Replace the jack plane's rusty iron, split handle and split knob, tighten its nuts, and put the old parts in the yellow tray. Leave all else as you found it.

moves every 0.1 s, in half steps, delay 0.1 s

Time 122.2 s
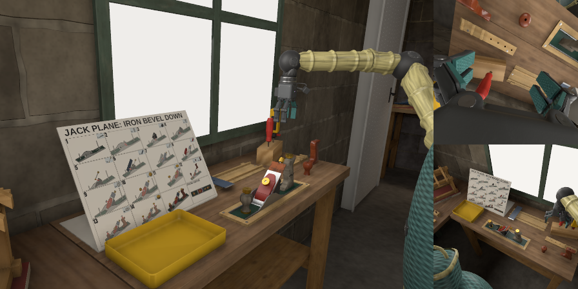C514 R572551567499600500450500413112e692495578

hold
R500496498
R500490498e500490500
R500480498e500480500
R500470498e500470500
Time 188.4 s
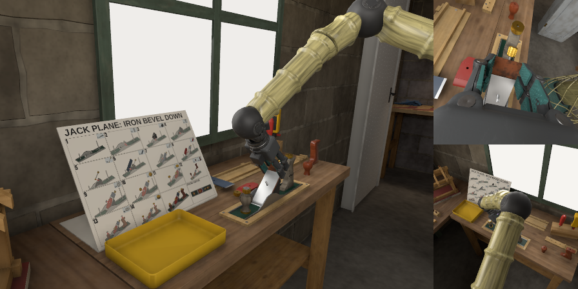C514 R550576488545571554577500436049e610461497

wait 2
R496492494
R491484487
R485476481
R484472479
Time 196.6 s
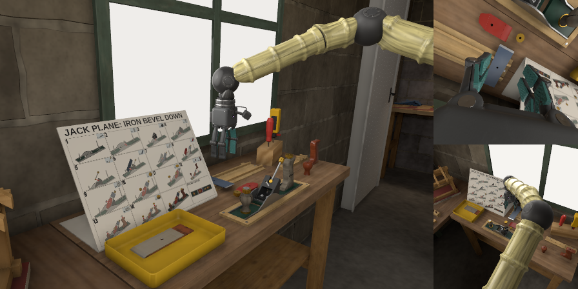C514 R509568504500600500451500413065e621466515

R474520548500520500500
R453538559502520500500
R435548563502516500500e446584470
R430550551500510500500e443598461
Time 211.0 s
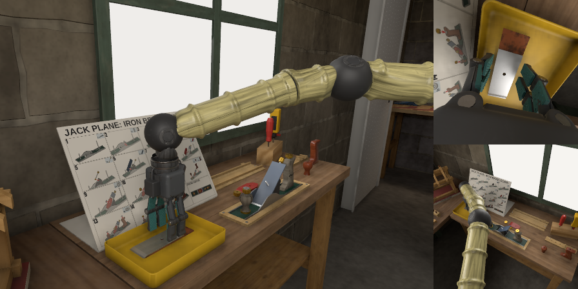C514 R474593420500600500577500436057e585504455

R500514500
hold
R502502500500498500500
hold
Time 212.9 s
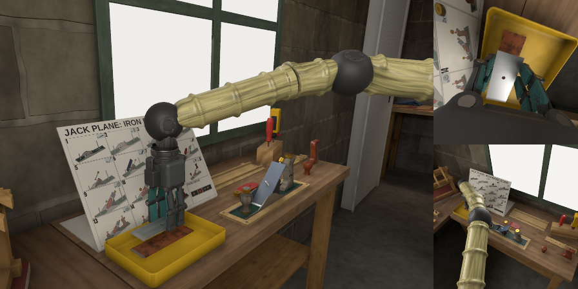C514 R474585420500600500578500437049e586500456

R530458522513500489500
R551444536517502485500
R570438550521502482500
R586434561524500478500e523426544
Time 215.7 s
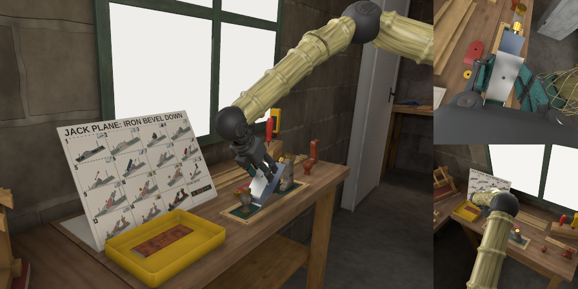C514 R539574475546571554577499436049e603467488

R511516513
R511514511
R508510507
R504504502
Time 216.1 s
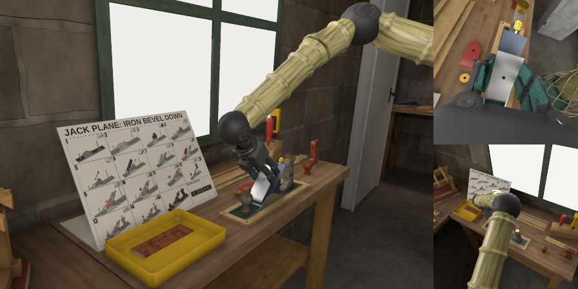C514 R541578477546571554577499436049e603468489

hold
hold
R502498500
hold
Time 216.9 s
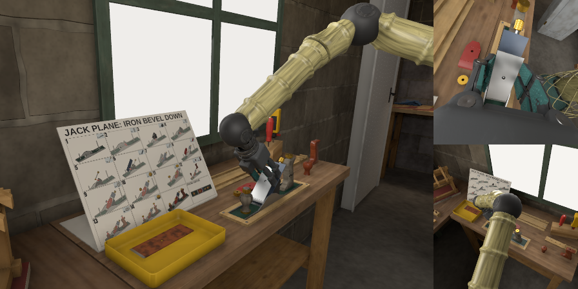C514 R542579478546571554577499436049e604468490

hold
R502500500
hold
hold
R502504502
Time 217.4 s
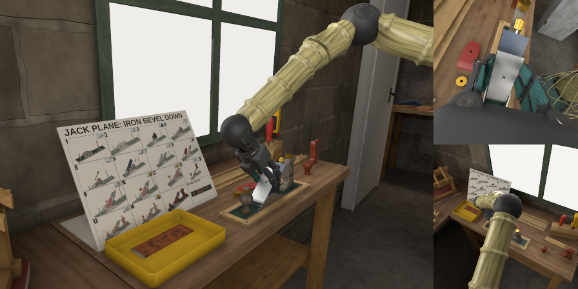C514 R542579479546571554577499436049e604468490

R506508506e503508512
R507510509
R507508509
R508508505
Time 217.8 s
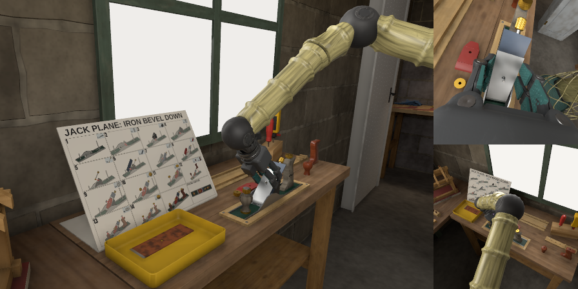C514 R543582481546571554577499436049e604469492

R506506502500502502500
hold
R502502502500500500510
hold
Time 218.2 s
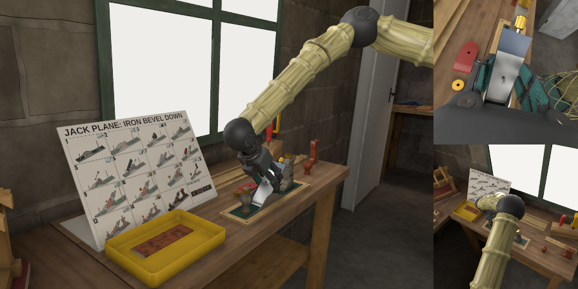C514 R544582481545571553577500436049e605469493

hold
hold
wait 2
R494490494
R489482487
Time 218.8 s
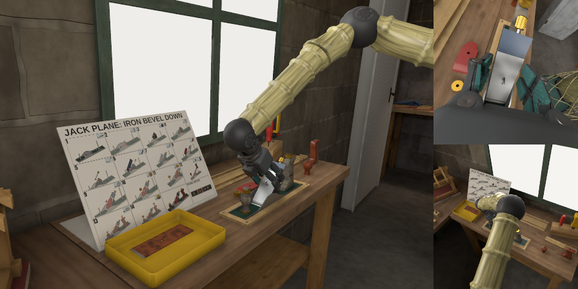C514 R544583481545571554577499436059e604469493

R481472480498500500500
R478468478498500502500
R477474492496500506500
R477486508489500509500
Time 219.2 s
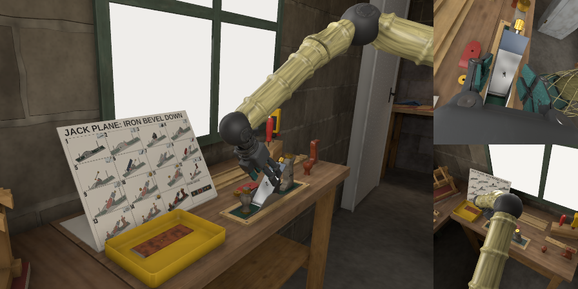C514 R541577478545572553577499436059e604467490

R476486526483500515500e528496548
R475480538476500520500
R476474550470500526500
R478474554468500530500
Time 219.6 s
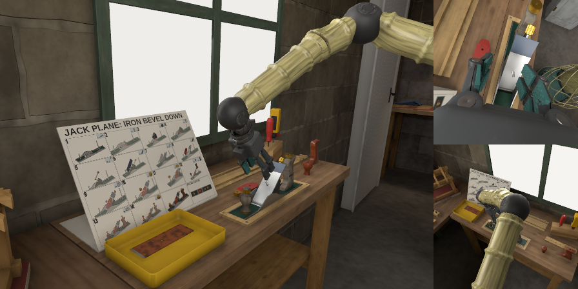C514 R534573484535584541577499436059e612465503

R486480549472502524500
R491490537479500518500e549506564
R494498532483500517500e544512556
R497504534483500517500e546514556
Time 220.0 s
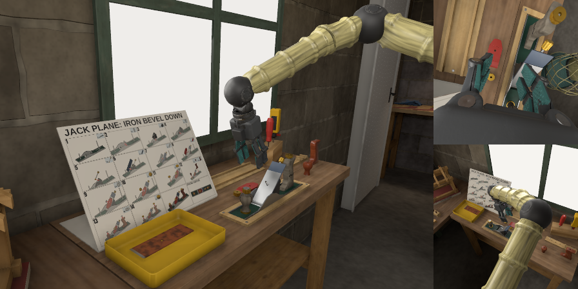C514 R531570493522594525577499436059e621465515

R504518546476500520500e559526571
R507538559472500524500e568540582
R514558555476500520500e562548573
R515562539483500515500e546546554
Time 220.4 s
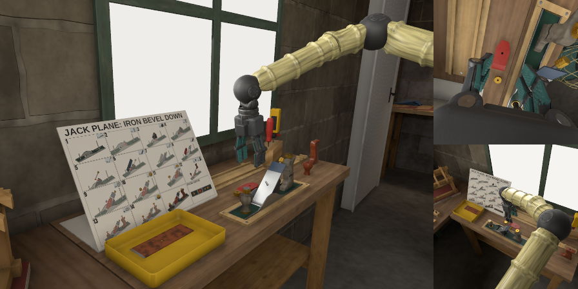C514 R532575504506600507577500436059e636473533

R512548521489500509500
R509528511496500506500
R506512504
hold
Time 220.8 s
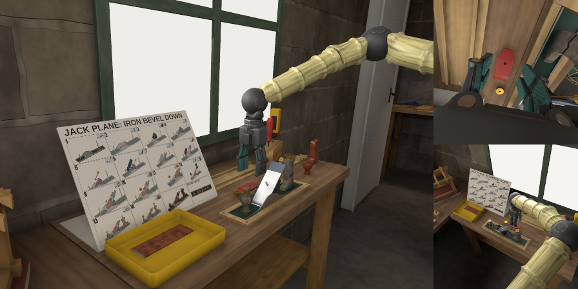C514 R534584509500600500577500436059e640477538

R500500500
hold
R500500498500500500493
R500506498
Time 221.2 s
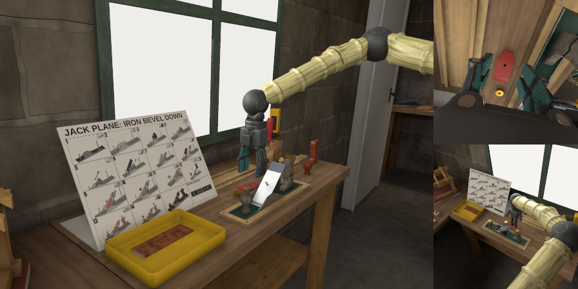C514 R534585509500600500577500436059e640478538

R498516498
R498530500
R498542498
R498540498e490522499
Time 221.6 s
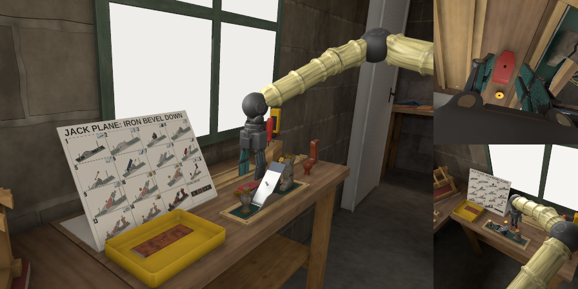C514 R534590509500600500577500436052e638480537

R500532500
R502522500
R500512498
R500506498
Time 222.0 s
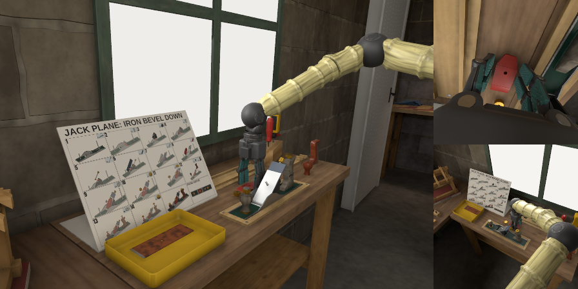C514 R534596509500600500577500436052e637483537

hold
hold
R500498498500500500481
R500498498
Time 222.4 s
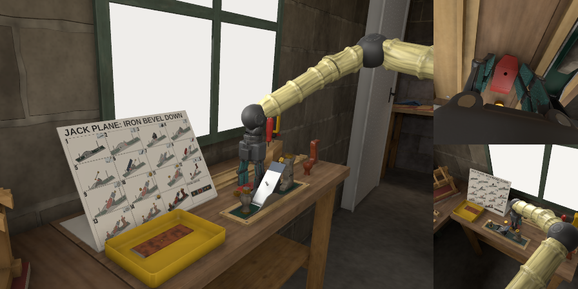C514 R534597509500600500577500436052e637483537

hold
hold
hold
hold
R500486498
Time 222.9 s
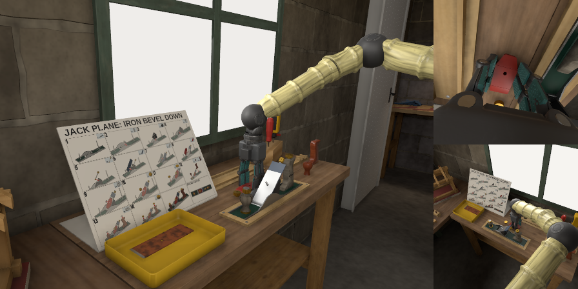C514 R534597509500600500577500436043e637483537

R500472498
R498450500502500498500
R494434498504500496500e502474494
R490434493509500493500
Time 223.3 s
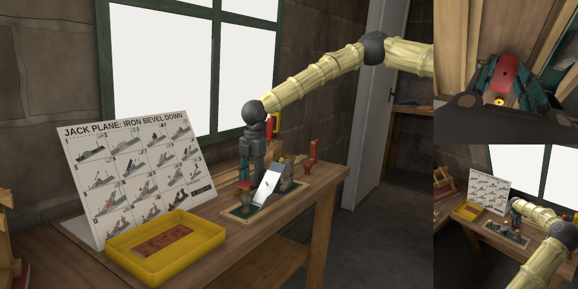C514 R534592509501600501577500436043e637480537

R491446489513500489500
R491458481515500487500
R492464471517500485500
R496462450524500480500e439466431
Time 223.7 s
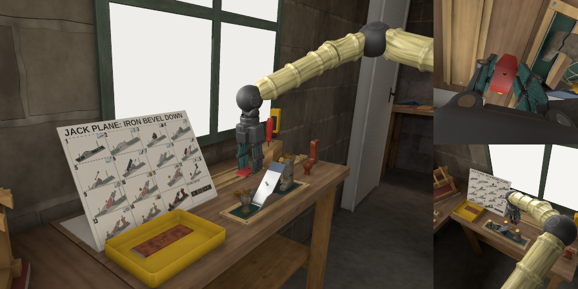C514 R532580507507599509577500436043e634473531

R498460426534500473500e421468408
R501468404541500467500e406482388
R506480392543500463500e402492372
R514494397541500465500e408502368
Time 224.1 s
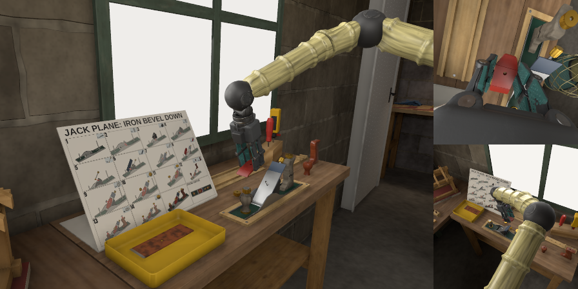C514 R532572493525592530577500436043e619467513

R515504409537500469500e421510377
R517510435526500478500e445516411
R515514459515500487500e470514449
R511510485506502494500
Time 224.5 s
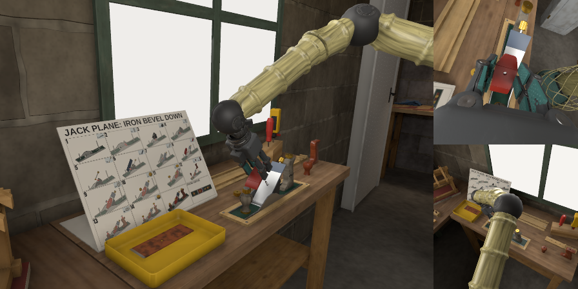C514 R535573474543573552577500436043e603468489

R504502494502500498500
R502498498
hold
hold
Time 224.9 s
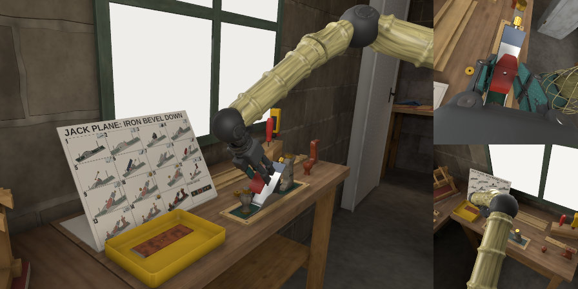C514 R536574472545571554577500436043e601469486

R502504502
R506510506
R511516511
R515520513
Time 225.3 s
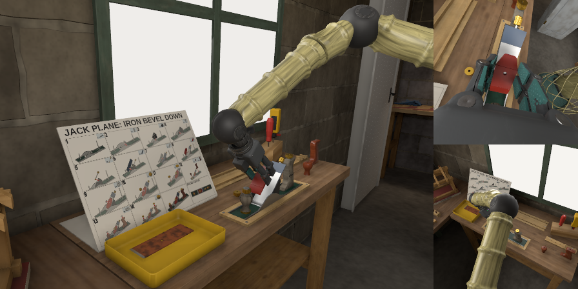C514 R537575473545571554577500436043e601470487

R513518513
R509512511
hold
R502500500
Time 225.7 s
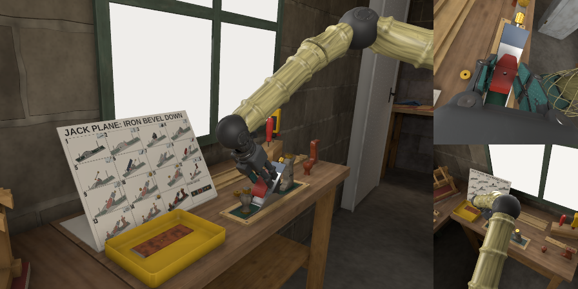C514 R539579475545571554577500436043e602471489

hold
hold
R502500500
R502502500
R502502502
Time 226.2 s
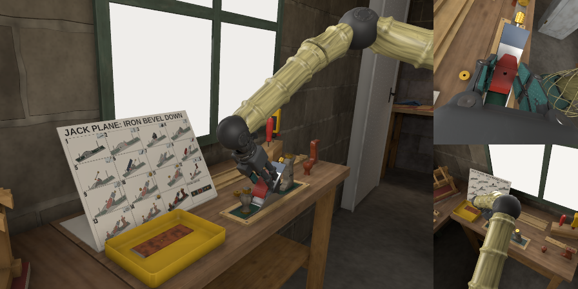C514 R540580476545571554577500436043e602471489

R504502502
R504504502
R504506504
R504504502e501506508
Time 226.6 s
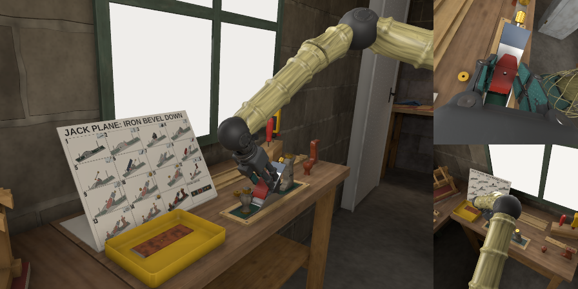C514 R540581477545571554577500436043e602471490

hold
hold
hold
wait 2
R502502502
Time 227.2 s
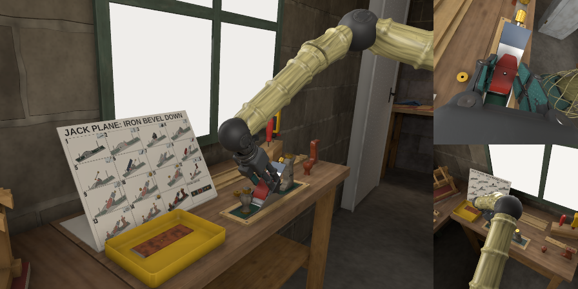C514 R541581477545571554577500436043e603472491

R506506506
R508508507
R506506506
R504506504
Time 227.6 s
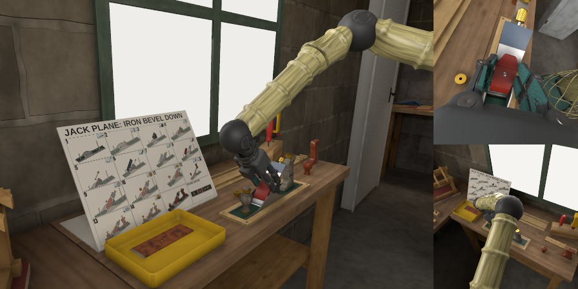C514 R542583478545571554577500436043e603472492

R504504504
R504502502
R502500500500500500512
hold
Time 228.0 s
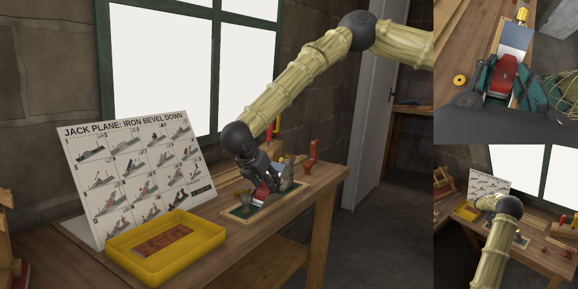C514 R542584479545571555577501436043e603472492

hold
R500500500
hold
hold
R496492494
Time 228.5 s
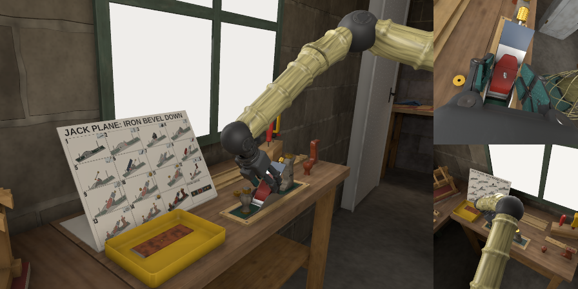C514 R542584479545571554577500436056e603472492

R489482487
R480468476
R474460468500498500467e494490479
R480462470500490502500
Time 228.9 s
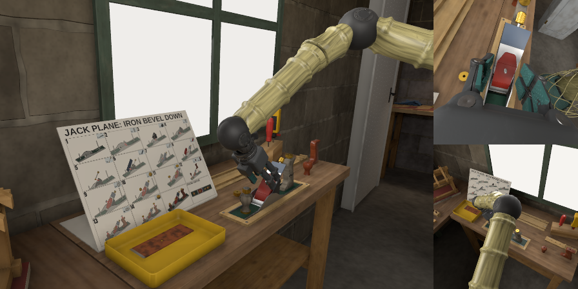C514 R539579475545571554577500436056e602471490

R487470481500484506500
R493478487497480508500
R495482488500478506500
R495486484501468508500e512470499
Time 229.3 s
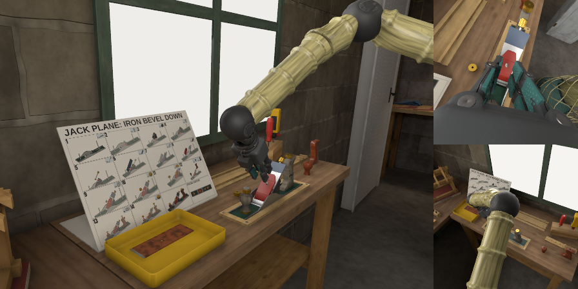C514 R536573471534573560585504448023e604464487

R492486475503458510500e514464497
R494488469507450511500e513458485
R493490463513442511500e510454473
R491494459521438510500e503458460
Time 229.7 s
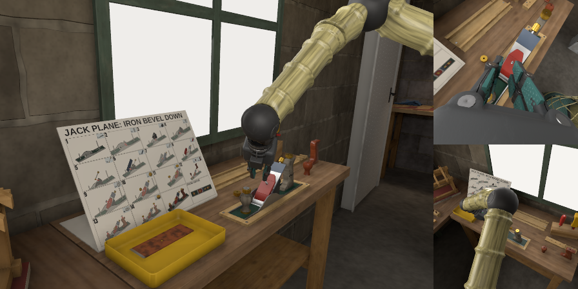C514 R535571466508572569597511477023e606458486

R491496459527440510500e496462448
R493500461531444508500e489472433
R493500461538446507500e484480421
R495502461544450505500e475494406
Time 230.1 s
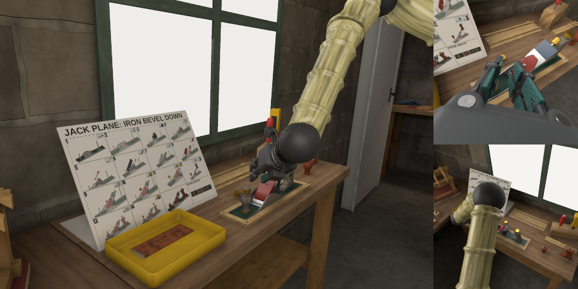C514 R533570456467551579594517529023e604450470

R495502463548456506500e472502396
R494504469548464506500e470516395
R496506476544472505500e473522404
R495504486536480507500e478524422
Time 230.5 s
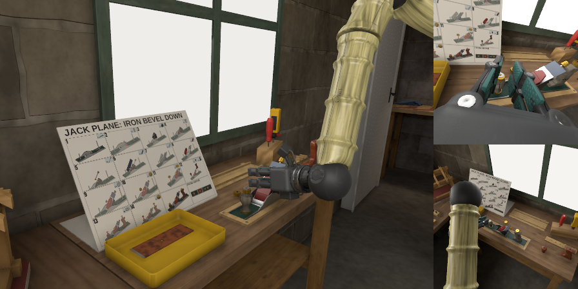C514 R532571450443522579581505558023e599452449

R497502492527486508500e482524442
R498502496519492508500e487522463
R500502500511494507500
R500502500506498504500
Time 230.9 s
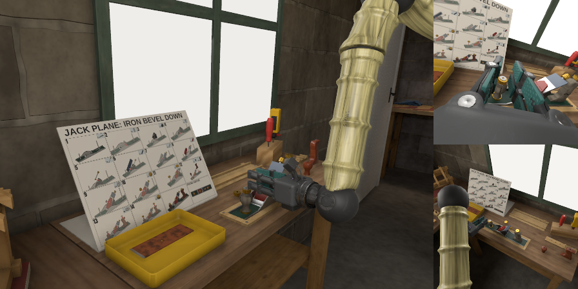C514 R531571449436507577577500564023e596455440

hold
hold
hold
R493502511
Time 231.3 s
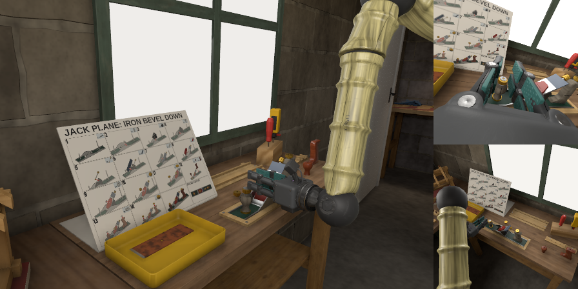C514 R531572449436505576577500564023e596457439

R486506523
R479510532498498500500
R479512536
R484512527e496512520
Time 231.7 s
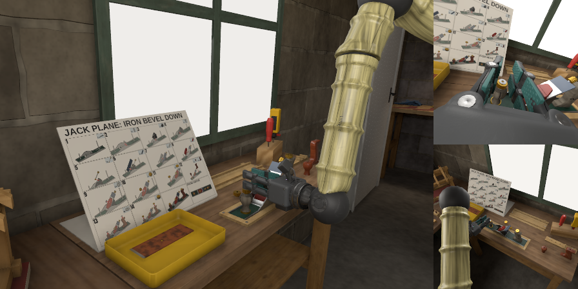C514 R528573454435506576576500565023e595457441

R493512511
R498512502
R500508500
R500504500
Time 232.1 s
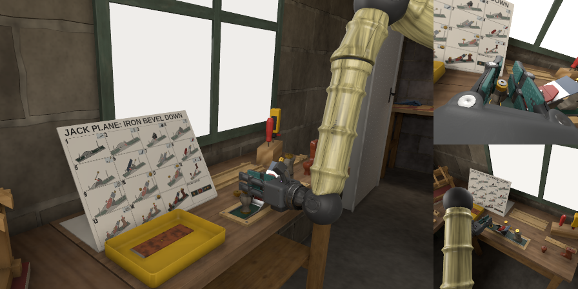C514 R526576457435506576576500565023e594460443

hold
R500502500498500500487
hold
hold
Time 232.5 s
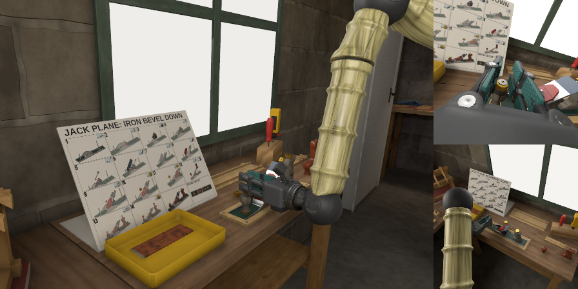C514 R526576457435506576576501565018e594460443

hold
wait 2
R500492500500500498500
R500482502500498496500
R499472510507492487500
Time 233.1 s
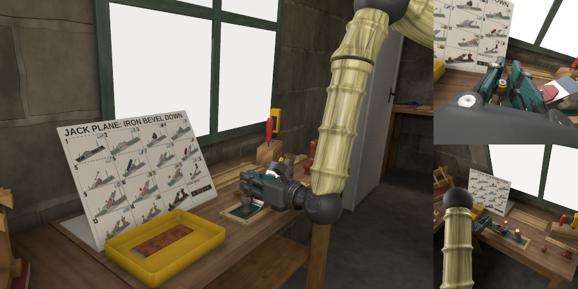C514 R526575457435507576576500565016e595458443

R503470518514484475500e522454504
R512478523525476460500e526444496
R522488526536470449500e528446480
R526498524540470451500e523458468
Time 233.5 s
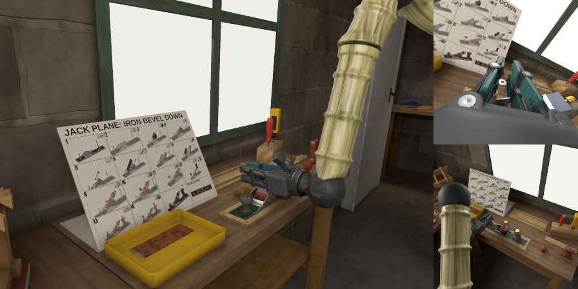C514 R527570460429511569566479572016e599450443

R527502520537474457500e517470463
R523506516531478468500e509482467
R519508514524484478500e504494474
R517512511517488483500e499502482
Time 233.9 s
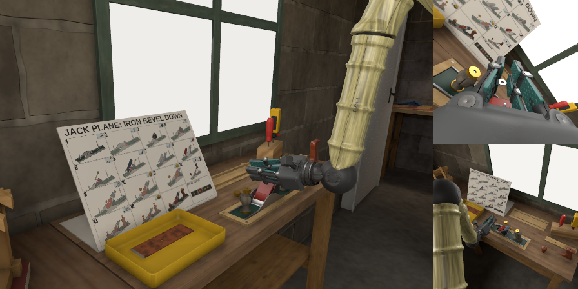C514 R532570465420517557539442571016e603443436

R515514509515492487500e497506486
R508508505
R502502502
R500498500500500500500
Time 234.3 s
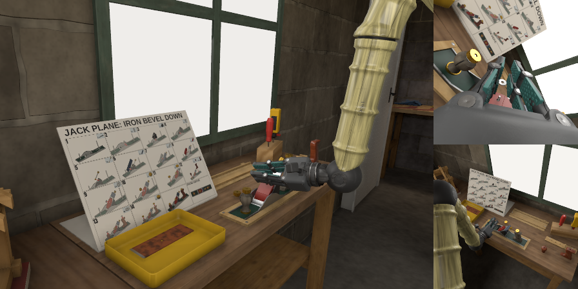C514 R535573467418518554528431567016e602444433

hold
R502500500
R506506506
R511514513
R517520519
